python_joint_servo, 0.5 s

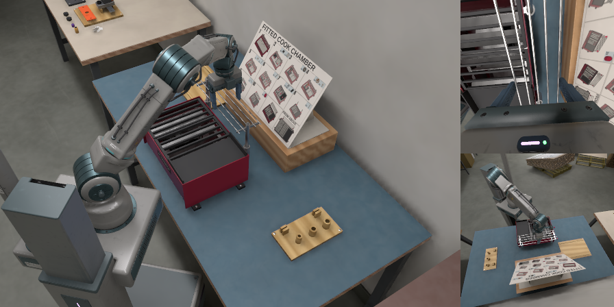R joints 56 40 44 90 -34 65 -45, 543 -264 248, -4 -5 -100, 67 -74 1, 89. Torso joints 542. Base. Camera -607 -519 1252, 66 14 -74, 20 -98 0
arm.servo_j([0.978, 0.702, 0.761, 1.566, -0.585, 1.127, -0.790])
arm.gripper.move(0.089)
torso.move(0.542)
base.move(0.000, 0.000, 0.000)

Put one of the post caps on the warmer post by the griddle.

arm.servo_j([0.973, 0.696, 0.759, 1.558, -0.580, 1.146, -0.784])
arm.gripper.move(0.101)
